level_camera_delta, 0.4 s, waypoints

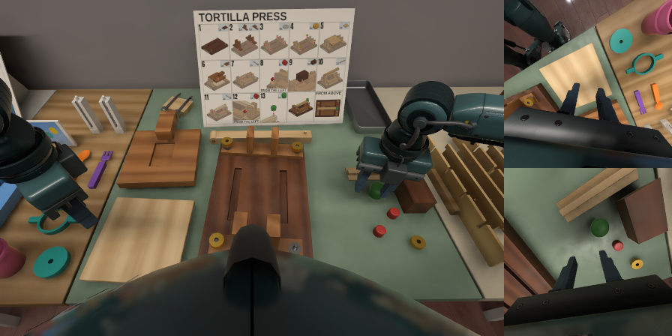R 254 435 298, 0 100 0, 96 0 -26, 42. L -272 353 195, 1 100 -1, -76 1 65, 32. Base. Head 0 51. Camera 504, 0 78 63, 100 0 0

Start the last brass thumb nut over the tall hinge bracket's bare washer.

R560510440500426500500 L498500500500500500500 B500500500 E501499
